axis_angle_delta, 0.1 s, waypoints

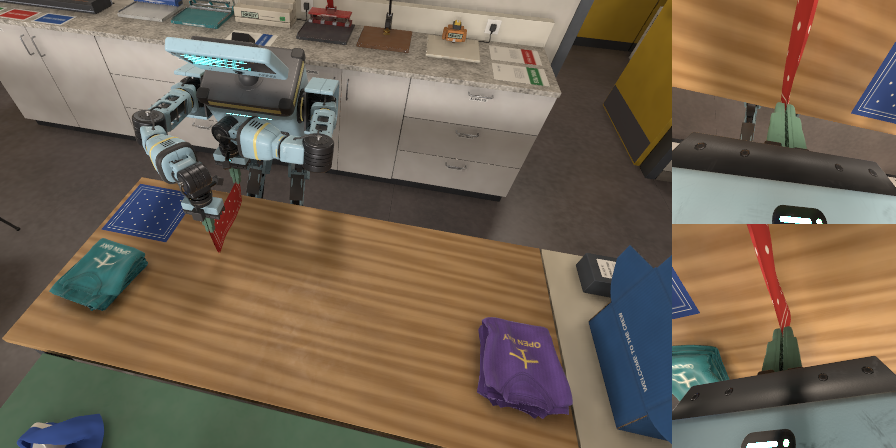R 592 1 964, 0 -1 -100, 1 100 -1, 2. L 356 0 965, 1 0 -100, -1 -100 0, 2. Base. Camera 1294 510 1865, -66 -10 -74, -19 98 4

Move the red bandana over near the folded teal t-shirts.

right position: 0.0 0.0 0.0; rotation: 0.59 -0.35 -0.72 0.3; gripper: 0.0
left position: 0.0 0.0 0.0; rotation: -0.27 0.41 -0.87 0.1; gripper: 0.0
base: -0.4 -0.9 -0.5
